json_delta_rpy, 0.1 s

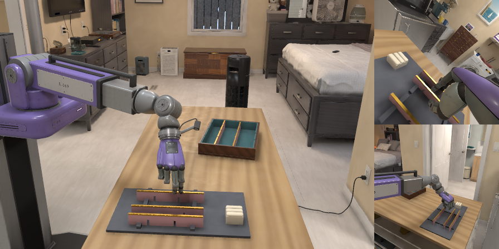R 659 -254 91, 0 1 -100, 35 -94 -1, 17, tips 15 32 122, 24 64 123, 7 64 123, -8 31 78, -18 32 70. Base. Camera 894 -1112 618, -22 91 -35, 97 24 0

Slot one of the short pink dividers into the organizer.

{"arm": {"position": {"x": -3.3, "y": -15.5, "z": -2.4}, "rotation": {"roll": 0.0, "pitch": 0.1, "yaw": -2.2}}}
